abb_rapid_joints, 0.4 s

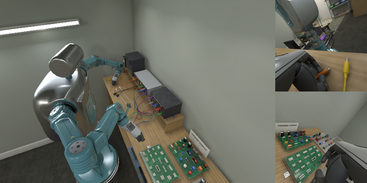R joints 121 63 -116 137 58 -94 133, 436 -300 1022, 17 12 -98, 58 -82 0, 11, tips 17 28 106, 18 66 108, 7 43 74. L joints 50 75 -71 60 114 -94 -131, 277 551 815, -19 8 -98, 38 93 0, 0, tips 18 -36 105, 19 -56 107, 7 -43 65. Torso joints 307. Base. Camera 397 -780 1743, 8 78 -62, 99 -14 -4
T_ROB_R: MoveAbsJ [121.1,62.9,-115.8,137.3,58.4,-94.3,132.6], vmax, fine, tool0;
T_ROB_R: g_MoveTo 11.1;
T_ROB_R: Set_thumb [17.2,28.4,106.5];
T_ROB_R: Set_index [17.5,65.6,107.5];
T_ROB_R: Set_middle [6.7,43.5,73.5];
T_ROB_L: MoveAbsJ [49.9,74.7,-70.6,59.8,114.4,-94.4,-130.8], vmax, fine, tool0;
T_ROB_L: g_MoveTo 0.0;
T_ROB_L: Set_thumb [18.0,-36.4,105.2];
T_ROB_L: Set_index [18.7,-56.0,107.1];
T_ROB_L: Set_middle [6.5,-43.5,65.0];
Set_torso [306.9];
Set_base [0.0,0.0,0.0];

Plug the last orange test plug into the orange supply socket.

T_ROB_R: g_MoveTo 11.6;
T_ROB_R: Set_thumb [16.7,28.2,105.9];
T_ROB_R: Set_index [17.7,66.2,107.7];
T_ROB_R: Set_middle [6.7,43.3,73.2];
T_ROB_L: MoveAbsJ [48.5,79.2,-68.9,63.2,119.9,-90.9,-122.1], vmax, fine, tool0;
T_ROB_L: g_MoveTo 0.2;
T_ROB_L: Set_thumb [19.0,-45.3,101.3];
T_ROB_L: Set_index [20.6,-46.0,102.3];
T_ROB_L: Set_middle [6.5,-44.5,63.0];
